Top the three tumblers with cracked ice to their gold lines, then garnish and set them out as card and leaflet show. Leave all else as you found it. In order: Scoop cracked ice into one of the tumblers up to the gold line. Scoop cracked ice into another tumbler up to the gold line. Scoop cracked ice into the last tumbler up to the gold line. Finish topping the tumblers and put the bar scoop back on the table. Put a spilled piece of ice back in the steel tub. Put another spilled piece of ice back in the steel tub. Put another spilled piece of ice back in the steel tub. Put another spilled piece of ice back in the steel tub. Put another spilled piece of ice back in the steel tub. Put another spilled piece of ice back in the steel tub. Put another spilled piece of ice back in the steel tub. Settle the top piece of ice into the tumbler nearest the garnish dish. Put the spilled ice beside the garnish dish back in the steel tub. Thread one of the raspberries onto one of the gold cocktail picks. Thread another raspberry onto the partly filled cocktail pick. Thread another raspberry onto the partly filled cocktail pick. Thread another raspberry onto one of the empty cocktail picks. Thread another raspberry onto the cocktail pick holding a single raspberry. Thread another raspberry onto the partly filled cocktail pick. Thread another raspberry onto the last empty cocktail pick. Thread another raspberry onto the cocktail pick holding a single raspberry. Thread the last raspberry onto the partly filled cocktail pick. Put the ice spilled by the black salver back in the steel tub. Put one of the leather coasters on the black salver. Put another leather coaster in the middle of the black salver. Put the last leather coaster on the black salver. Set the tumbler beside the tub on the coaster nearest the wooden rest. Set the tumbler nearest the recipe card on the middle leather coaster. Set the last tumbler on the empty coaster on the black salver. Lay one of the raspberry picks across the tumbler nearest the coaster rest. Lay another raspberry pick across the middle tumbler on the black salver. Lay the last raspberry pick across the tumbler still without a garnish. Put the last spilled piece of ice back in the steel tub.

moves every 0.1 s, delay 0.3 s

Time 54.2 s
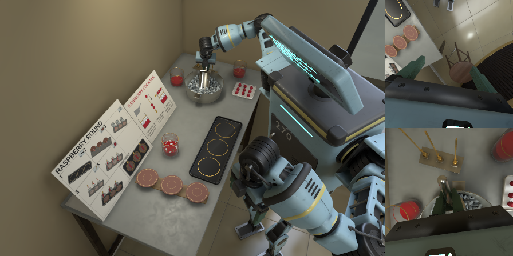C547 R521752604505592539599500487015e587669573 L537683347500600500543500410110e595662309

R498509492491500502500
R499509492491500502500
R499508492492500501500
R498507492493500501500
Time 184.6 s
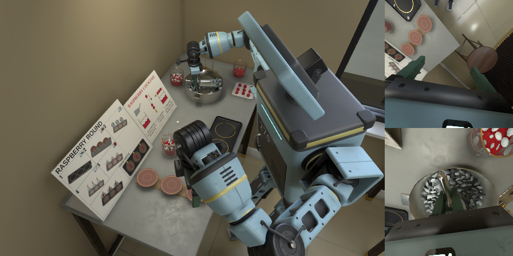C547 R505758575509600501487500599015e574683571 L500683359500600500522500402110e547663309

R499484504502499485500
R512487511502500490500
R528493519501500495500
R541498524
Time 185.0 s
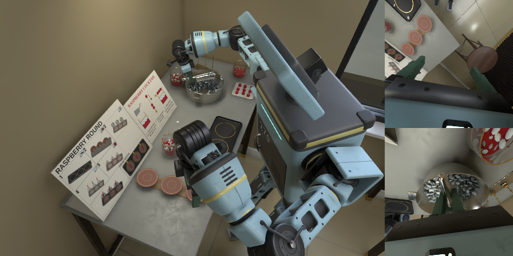C547 R501752575533594504488500599015e556682568 L500683359500600500522500402110e547663309

R545501525e541501508
R544502525e542501505
R543501526e538501503
R541499526e535500501
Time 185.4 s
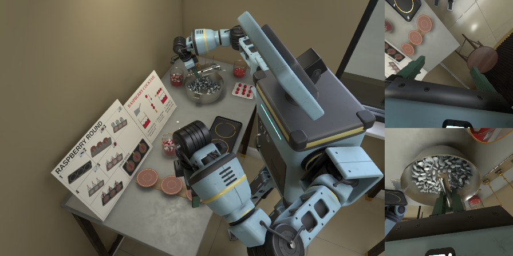C547 R512748582545589506487499599015e562682570 L500683359500600500522500402110e547663309

R533498521
R522498515
R510499508
hold
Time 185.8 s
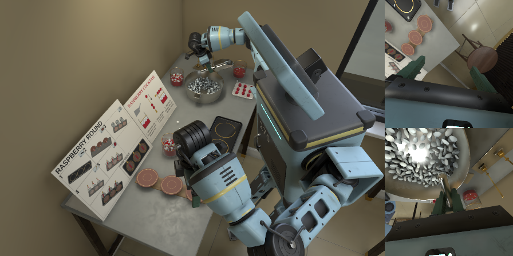C547 R531748594545589506487500599015e579682571 L500683359500600500522500402110e547663309

hold
hold
hold
hold
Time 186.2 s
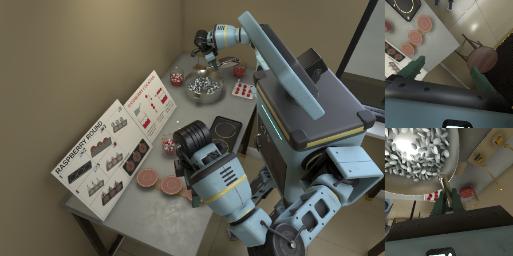C547 R537747598545589506487499599015e583682571 L500683359500600500522500402110e547663309

hold
hold
hold
hold
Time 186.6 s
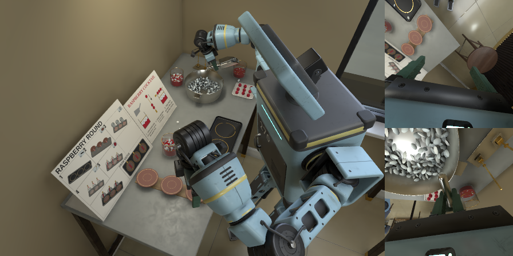C547 R537747598545589507487499599015e583682571 L500683359500600500522500402110e547663309

hold
hold
hold
hold
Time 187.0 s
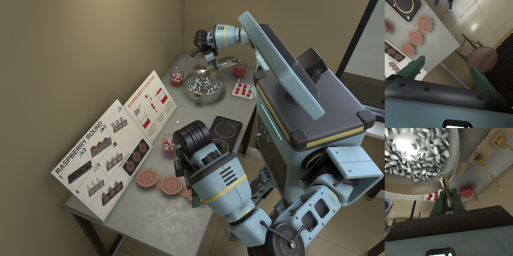C547 R537747598545589507487499599015e583682571 L500683359500600500522500402110e547663309

hold
hold
hold
hold
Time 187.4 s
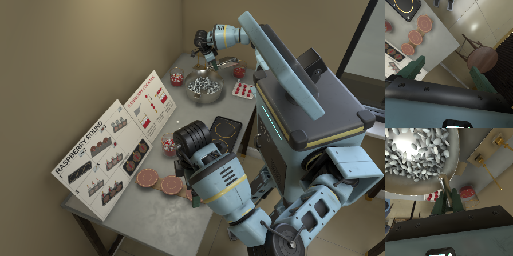C547 R537747598545589507487499599015e583682571 L500683359500600500522500402110e547663309

hold
hold
hold
hold
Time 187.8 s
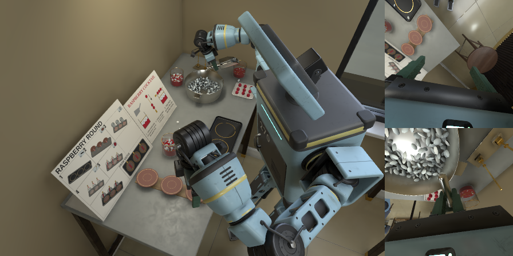C547 R537747598545589507487499599015e583682571 L500683359500600500522500402110e547663309

hold
hold
hold
hold
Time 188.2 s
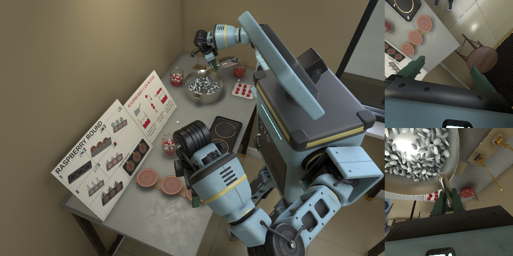C547 R537747598545589507487499599015e583682571 L500683359500600500522500402110e547663309

hold
hold
hold
hold
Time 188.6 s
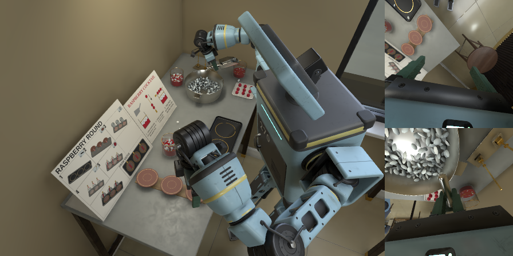C547 R537747598545589507487499599015e583682571 L500683359500600500522500402110e547663309

hold
hold
hold
hold
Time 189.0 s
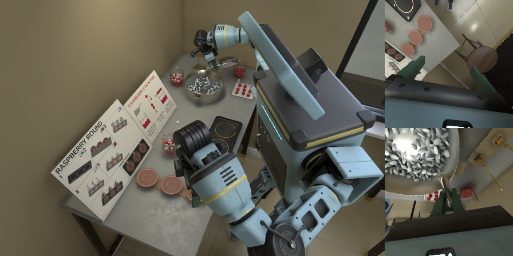C547 R537747598545589507487499599015e583682571 L500683359500600500522500402110e547663309

hold
hold
hold
hold
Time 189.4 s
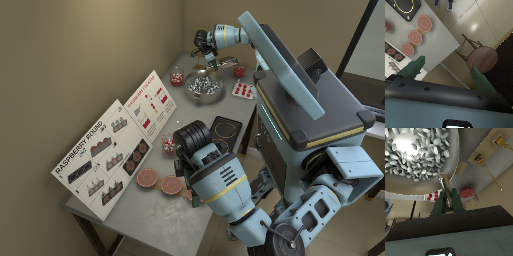C547 R537747598545589507487499599015e583682571 L500683359500600500522500402110e547663309

hold
hold
hold
hold
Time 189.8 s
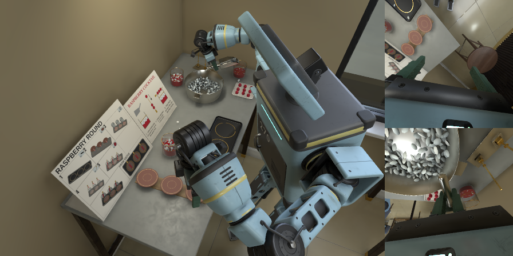C547 R537747598545589507487499599015e583682571 L500683359500600500522500402110e547663309

hold
hold
hold
hold
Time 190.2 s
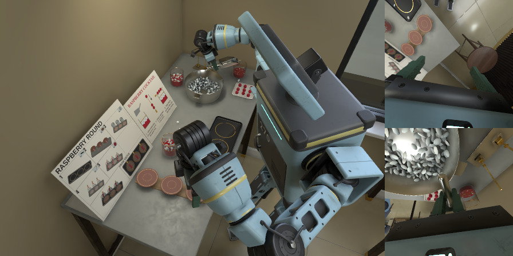C547 R537747598545589507487499599015e583682571 L500683359500600500522500402110e547663309

hold
hold
hold
hold
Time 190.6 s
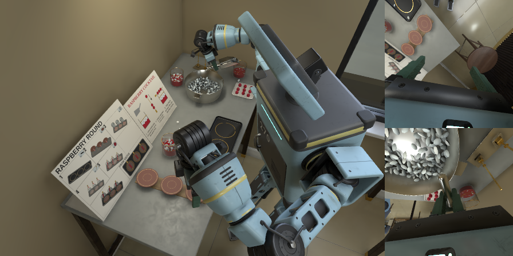C547 R537747598545589507487499599015e583682571 L500683359500600500522500402110e547663309

hold
hold
hold
hold
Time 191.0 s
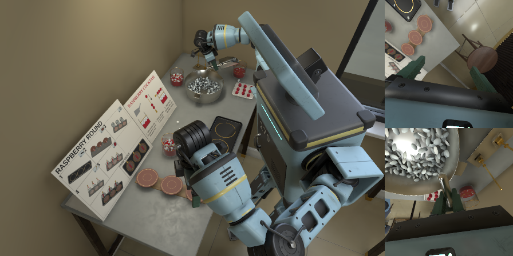C547 R537747598545589507487499599015e583682571 L500683359500600500522500402110e547663309

hold
hold
hold
hold
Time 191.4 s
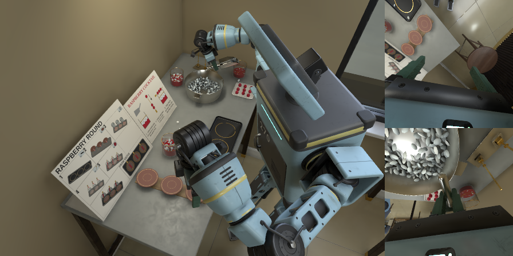C547 R537747598545589507487499599015e583682571 L500683359500600500522500402110e547663309

hold
hold
hold
hold
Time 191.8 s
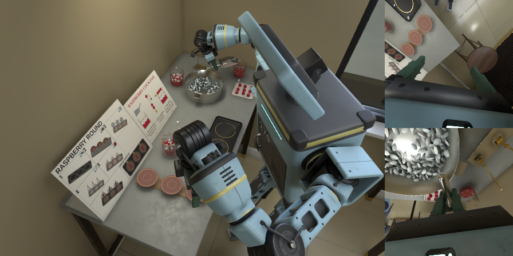C547 R537747598545589507487499599015e583682571 L500683359500600500522500402110e547663309

hold
hold
hold
hold
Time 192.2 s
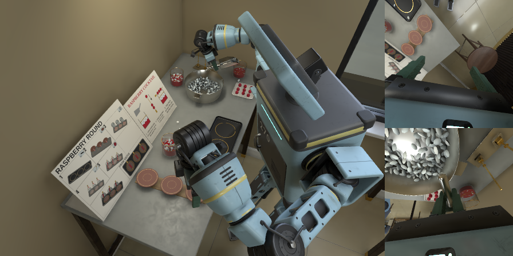C547 R537747598545589507487499599015e583682571 L500683359500600500522500402110e547663309

hold
hold
hold
hold
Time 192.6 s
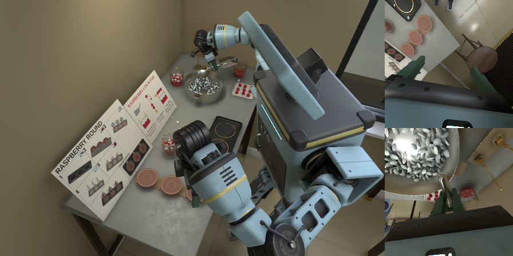C547 R537747598545589507487499599015e583682571 L500683359500600500522500402110e547663309

hold
hold
hold
hold
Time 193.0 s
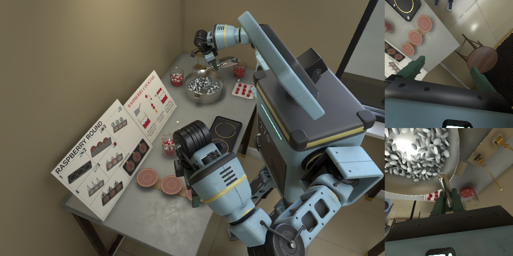C547 R537747598545589507487499599015e583682571 L500683359500600500522500402110e547663309

hold
hold
hold
hold
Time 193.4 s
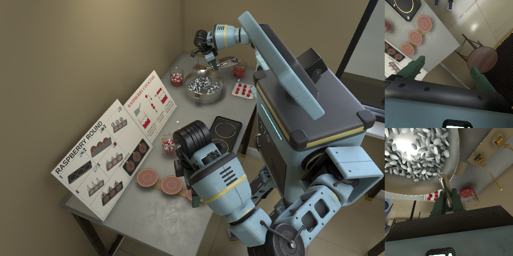C547 R537747598545589507487499599015e583682571 L500683359500600500522500402110e547663309

hold
hold
hold
hold
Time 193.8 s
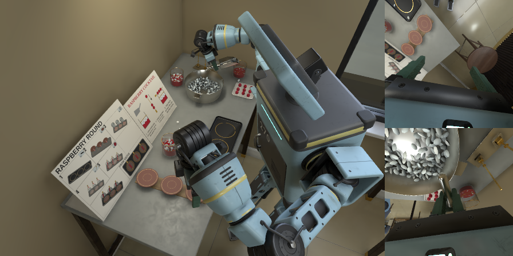C547 R537747598545589507487499599015e583682571 L500683359500600500522500402110e547663309

hold
hold
hold
hold
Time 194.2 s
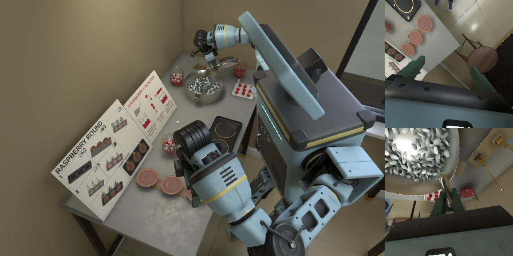C547 R537747598545589507487499599015e583682571 L500683359500600500522500402110e547663309

hold
hold
hold
hold
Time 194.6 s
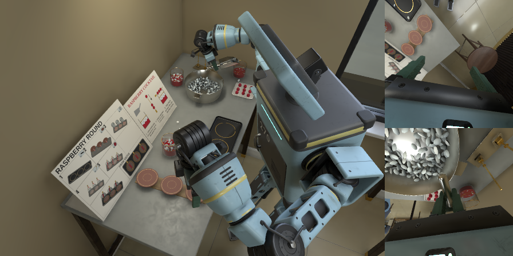C547 R537747598545589507487499599015e583682571 L500683359500600500522500402110e547663309

hold
hold
hold
hold
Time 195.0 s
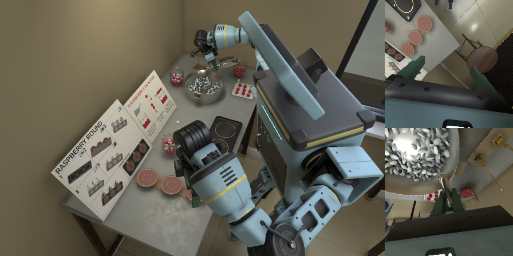C547 R537747598545589507487499599015e583682571 L500683359500600500522500402110e547663309

hold
hold
hold
hold
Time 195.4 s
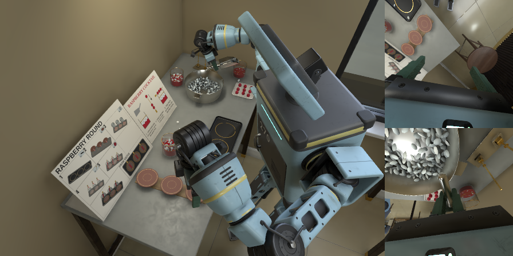C547 R537747598545589507487499599015e583682571 L500683359500600500522500402110e547663309

hold
hold
hold
hold
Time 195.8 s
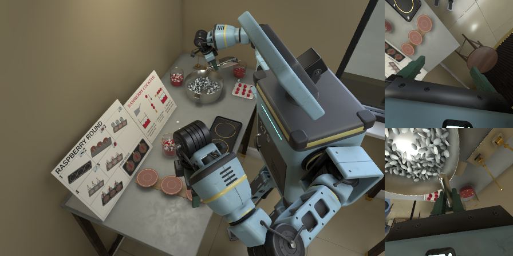C547 R537747598545589507487499599015e583682571 L500683359500600500522500402110e547663309

hold
hold
hold
hold
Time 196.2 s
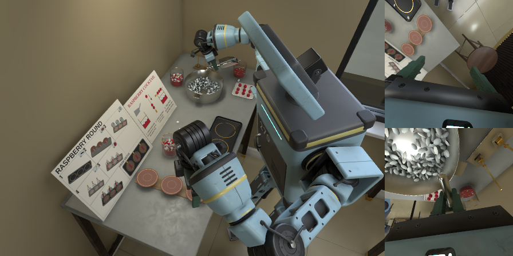C547 R537747598545589507487499599015e583682571 L500683359500600500522500402110e547663309

hold
hold
hold
hold
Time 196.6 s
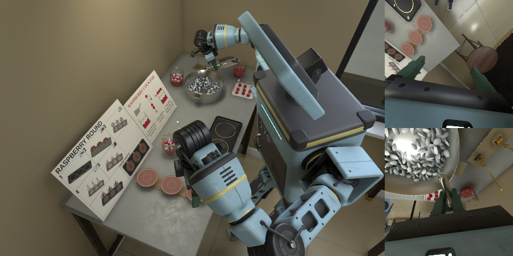C547 R537747598545589507487499599015e583682571 L500683359500600500522500402110e547663309

hold
hold
hold
hold
